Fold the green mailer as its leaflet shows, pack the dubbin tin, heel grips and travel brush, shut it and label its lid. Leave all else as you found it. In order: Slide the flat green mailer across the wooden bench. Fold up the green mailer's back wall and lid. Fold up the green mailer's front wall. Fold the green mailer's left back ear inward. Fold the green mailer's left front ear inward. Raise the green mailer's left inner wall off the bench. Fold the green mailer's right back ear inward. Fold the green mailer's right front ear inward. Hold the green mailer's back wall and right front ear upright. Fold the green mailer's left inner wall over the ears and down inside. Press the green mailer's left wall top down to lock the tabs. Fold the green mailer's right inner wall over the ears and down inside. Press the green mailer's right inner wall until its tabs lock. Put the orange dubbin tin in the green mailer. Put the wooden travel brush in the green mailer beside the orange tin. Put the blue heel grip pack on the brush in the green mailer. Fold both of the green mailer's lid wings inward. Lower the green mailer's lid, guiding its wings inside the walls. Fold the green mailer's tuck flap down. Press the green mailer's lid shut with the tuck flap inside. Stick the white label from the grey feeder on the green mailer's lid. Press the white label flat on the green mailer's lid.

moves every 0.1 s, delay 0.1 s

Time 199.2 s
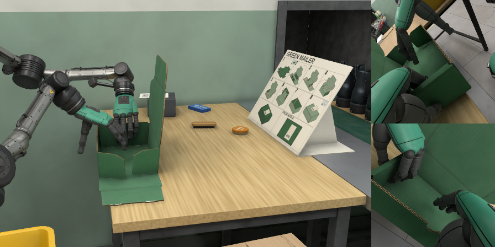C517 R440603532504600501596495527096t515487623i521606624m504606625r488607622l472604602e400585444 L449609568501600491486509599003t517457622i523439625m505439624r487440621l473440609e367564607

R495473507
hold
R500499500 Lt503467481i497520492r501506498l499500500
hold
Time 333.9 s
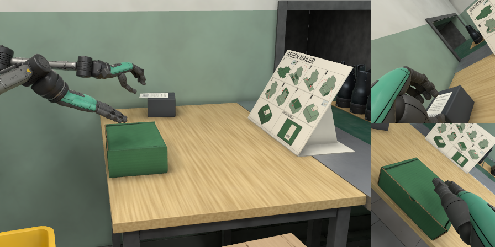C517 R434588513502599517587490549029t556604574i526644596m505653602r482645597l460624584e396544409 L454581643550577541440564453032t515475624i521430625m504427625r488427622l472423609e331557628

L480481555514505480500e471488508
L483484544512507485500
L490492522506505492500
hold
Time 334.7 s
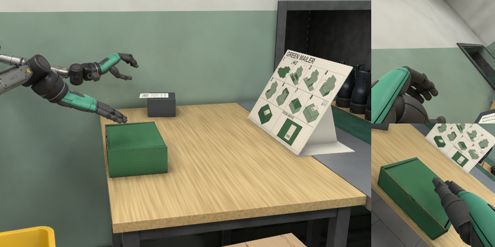C517 R435588513502599517587490549029t556604574i526644596m505653602r482645597l460624584e396544409 L447572666571550549459587471036t515479624i521428626m504428625r488427622l472425609e319552632

R500500500 L506543499m500504500r500505500l501505500
L506541499t501497499i500503499m500501500
L507535499t502485496i500509498m500504499l500501500
L508527500t500499500i500501500m499500500
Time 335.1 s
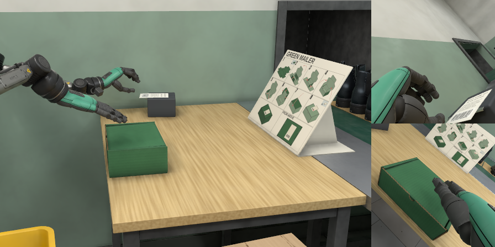C517 R435588513502599517587490549029t556604574i526644596m505653602r482645597l460624584e396544409 L449588666571550550459587471026t515474624i521434625m504432625r488433622l473431609e324561627

L510515500t501491498i500505499m500503499
L512505500t499506502i500495501m500500501
L513500500501500500500
L512500500
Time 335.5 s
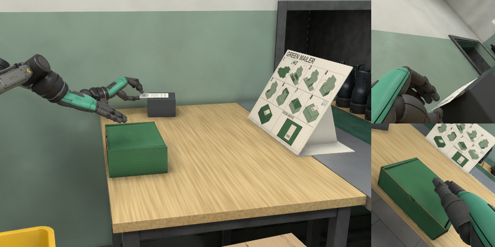C517 R434588513502599517587490549029t556604574i526644596m505653602r482645597l460624584e396544409 L453596666571550550459587471014t516466623i521438624m504435625r488433622l472431609e330567623

L507500500
hold
hold
hold
hold
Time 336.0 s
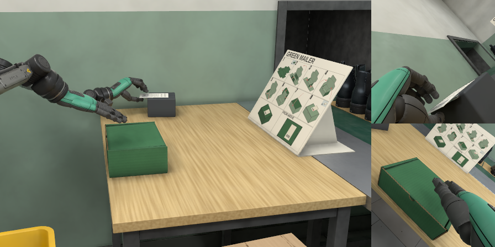C517 R434588513502599517587490549029t556604574i526644596m505653602r482645597l460624584e396544409 L456596666571550550459587472023t515472624i521434625m504434625r488433622l472431609e333568622

hold
L499500500
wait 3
Lt500495500i500505500m500505500r500505500l500505500
hold
Li500505500m500506500r500505500l500505500
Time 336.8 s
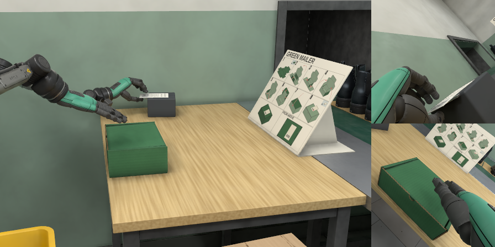C517 R434588513502599517587490549029t556604574i526644596m505653602r482645597l460624584e396544409 L456596666571550550459587472018t515469624i521436625m504436626r488436622l472434609e333568622

Lt500496500i500505500m500506500r500505500l500505500
Li500505500m500506500r500505500l500505500
Lt500496500i500506500m500506500r500506500l501505500
Lt500496500i500506500m500506500r500506500l501505500
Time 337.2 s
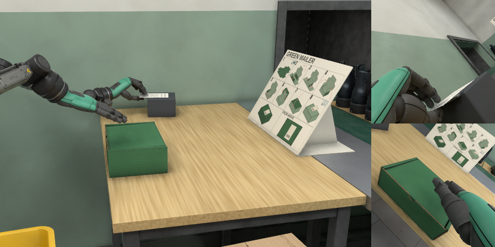C517 R434588513502599517587490549029t556604574i526644596m505653602r482645597l460624584e396544409 L456596666571550550459587472006t515465624i521443626m504444626r488442622l472441609e333568622

Lt500496500i500506500r500506500l500505500
Lt500498499i500502499m500502499r500506500l500507500
Lt501491497i500504498m500503498r500505500
Lt502485494i500506496m500505497r500503499
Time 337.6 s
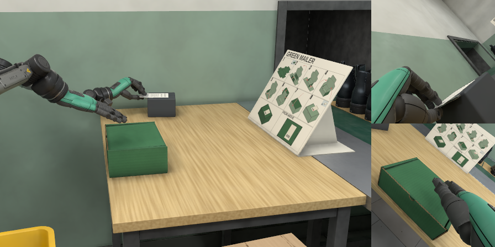C517 R434588513502599517587490549029t556604574i526644596m505653602r482645597l460624584e396544409 L456596666571549550459587472001t515463624i521447626m504447626r487449622l472448609e333568622

Lt502483494i500507497r501504498
Li499507497m501506497l500501500
hold
hold
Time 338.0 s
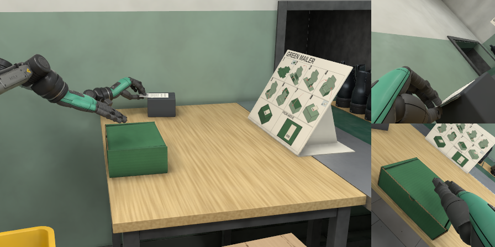C517 R434588513502599517587490549029t556604574i526644596m505653602r482645597l460624584e396544409 L456596666571549550459587472000t515461624i520449625m504447626r487449622l472450609e333568622

Li500506498
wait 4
L499497500
L497491500e495493506
L495486500
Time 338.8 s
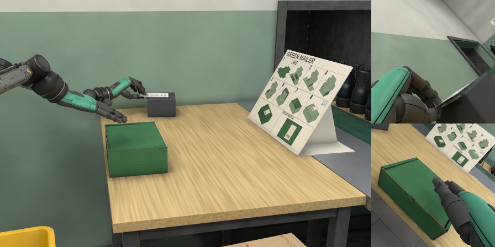C517 R435588513502599517587490549029t556604574i526644596m505653602r482645597l460624584e396544409 L456595666571549550459587472000t515461624i521448625m504447626r487449622l472450609e333567622

L494484500t501487495i499507497
L494481500
L493476501i499509496
L492473501
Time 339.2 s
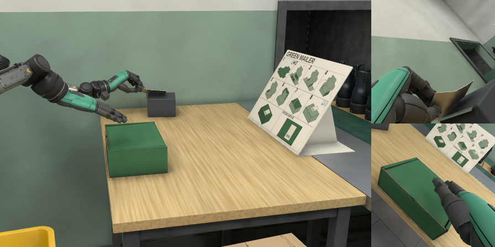C517 R434588513502599517587490549029t556604574i526644596m505653602r482645597l460624584e396543409 L453588666571550550459587472000t516459623i520448625m504449625r488453621l472450609e329564625

L491473500
L491472499
L492472500
L494479500
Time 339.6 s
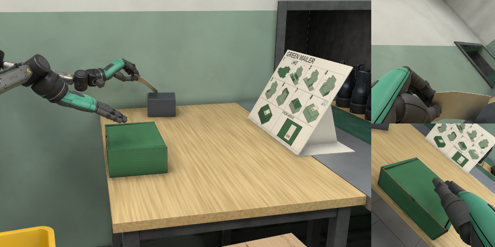C517 R434588513502599517587490549029t556604574i526644596m505653602r482645597l460624584e396543409 L450577666571549550459587472000t516459623i520448625m504449625r488453621l472450609e324558629

L497489500
hold
hold
hold
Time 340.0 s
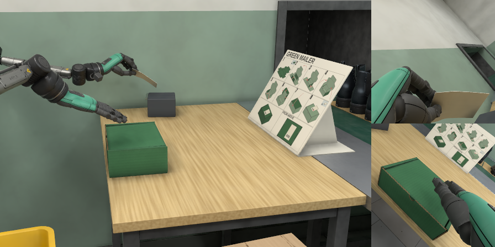C517 R434588513502599517587490549029t556604574i526644596m505653602r482645597l460624584e396543409 L449572666571550550459587472000t516459623i520448625m504449625r488453621l472450609e321555631

hold
R519500485500499500500 L503500475502502501500e501500500
R538500470 L506501449504504502500e503503499
R548499462499498499500 L506501436504504502500e504507497
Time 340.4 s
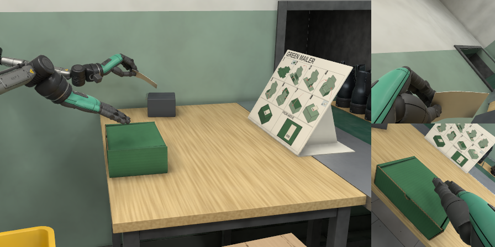C517 R440588509502599516586490550029t556604574i526644596m505653602r482645597l460624584e396543407 L450573659572549549458587474000t516459623i520448625m504449625r488453621l472450609e321554631

R548500462499498498500 L504502436504504502500e505511495
R547500464499497498500 L501502437505504502500e506513493
R544501467499495497500 L499502438505504502500e507514492
R530504481498487496500 L499501437505503501500t500488496e510516490
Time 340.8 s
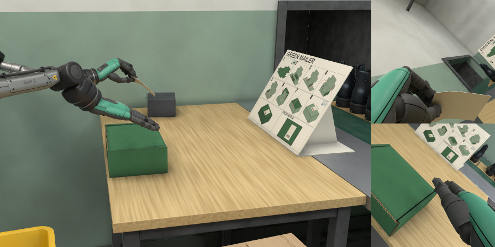C517 R460589494503599515584489554029t556604574i526644596m505653602r482645597l460624584e392539402 L451574632573548549454587483000t516459623i520448625m504449625r488453621l472450609e323559629

R514509496496479495500 L499501437505503501500
R499509508496473496500 L499501437505503502500
R491508511497470497500 L498502437504502502500
R495507505498469497500 L498501437505502501500e520524478
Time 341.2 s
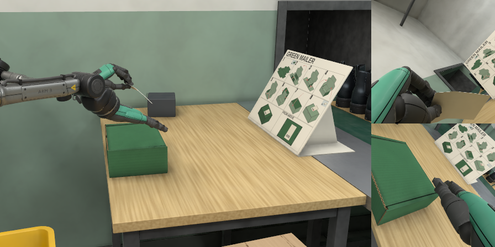C517 R464592492504599512562488578029t556604574i526644596m505653602r482645597l460624584e393539404 L451574606573547550451587491000t515459624i520448625m504449625r488453621l472450609e328567623

R505506497498469497500 L499501436505501501500e523523475
R516505487499469498500 L500501436505500501500e525523469
R522503482499471498500 L501501436505500502500e526522464
R515501488500482499500 L502501437506499502500e528521459
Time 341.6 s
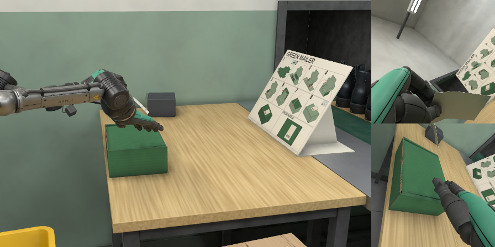C517 R468595490502599511522489597029t556604574i526644596m505653602r482645597l460624584e398542410 L450575579573544552450586497000t515459624i520448625m504449625r488453621l472450609e338577612

R505500496500493499500 L504501437506498502500e529518454
L506501437506496501500e531514448
L509501437507494502500e533509442
L516502438508490503500e536502433
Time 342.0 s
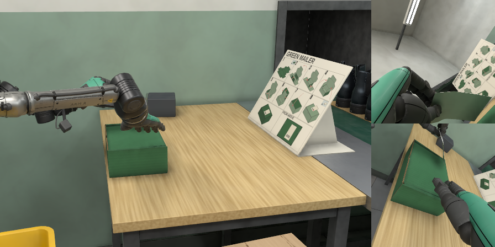C517 R470595488501599511510489599029t556604574i526644596m505653602r482645597l460624584e401543414 L453576549567541562447584503000t515459624i520448625m504449625r488453621l472450609e354585586

L521501443507489503500e534494430
L514499463504493502500e521492454
L504499486
L499500500500500500500
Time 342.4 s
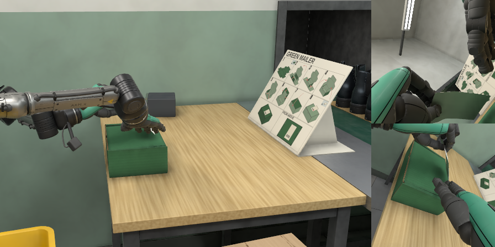C517 R471595487501599511511489599029t556604574i526644596m505653602r482645597l460624584e401543414 L459576533559538572444583503000t515459624i520448625m504449625r488453621l472450609e363583567

hold
hold
hold
hold
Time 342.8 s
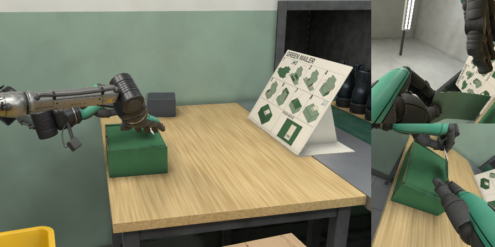C517 R470595488501599511511489599029t556604574i526644596m505653602r482645597l460624584e401543414 L458577534559538571444583503000t515459624i520448625m504449625r488453621l472450609e363583567

R500499500 Lt499488495m500503499
hold
hold
hold
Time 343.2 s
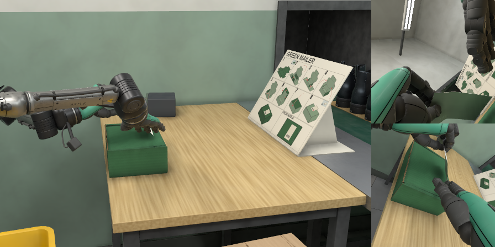C517 R470595488502599511511489599029t556604574i526644596m505653602r482645597l460624584e401543414 L458577534559538571444583503000t515459623i520448625m504448625r488453621l472450609e363583567

R499499500 L500502500500500499500
L500505501501501498500
L500506501501501498500
R500500503 L500507501501501498500
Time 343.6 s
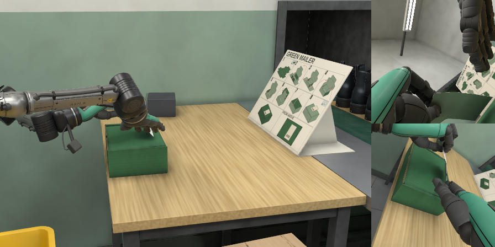C517 R470595488502599511511489599029t556604574i526644596m505653602r482645597l460624584e401543414 L459578534560536571445584504000t515459623i520448625m504448625r488453621l472450609e363584567

R497501515 L499508501
R493502529 L498510501
R491503537 L496510500
R491504538 L494510499
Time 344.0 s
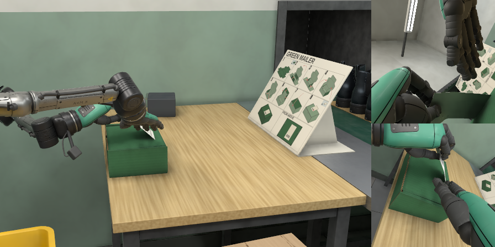C517 R468596496501599511511489599029t556604574i526644596m505653602r482645597l460624584e402544416 L458582534561535571446584505000t515459623i520448625m504448625r488453621l472450609e362584568

R492507537 L493510499500500501500
R491511533 L493510499
R493514522e504504510 L494511499499500501500
R495513511t499500500 L495511498499500502500t501487495i500509497m500505497l500501500
